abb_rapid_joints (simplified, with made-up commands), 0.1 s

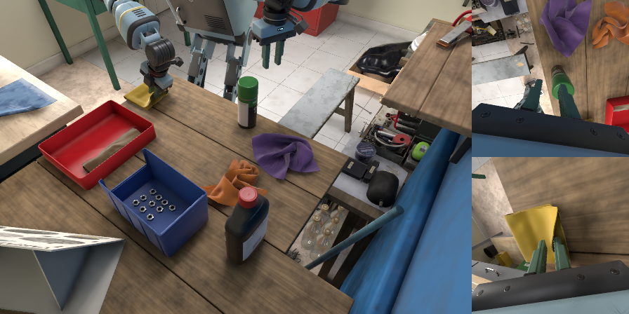R joints 122 -13 -120 60 -73 90 82, 502 17 37, -9 -39 -92, 23 89 -40, 15. L joints 133 69 -88 94 97 -106 78, 484 450 254, 1 0 -100, 79 -62 1, 30. Torso joints 401. Base. Camera 1253 670 750, -60 -26 -75, -39 92 -1
T_ROB_R: MoveAbsJ [121.5,-12.7,-119.7,59.9,-73.5,89.7,82.4], v10, fine, tool0;
T_ROB_R: g_MoveTo 14.5;
T_ROB_L: MoveAbsJ [132.8,69.2,-87.9,94.1,96.8,-105.8,77.7], v10, fine, tool0;
T_ROB_L: g_MoveTo 29.8;
Set_torso [401.0];
Set_base [0.0,0.0,0.0];

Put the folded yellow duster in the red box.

T_ROB_R: MoveAbsJ [121.8,-13.0,-119.4,59.3,-73.1,90.4,82.0], v30, fine, tool0;
Set_base [0.1,-0.1,0.0];
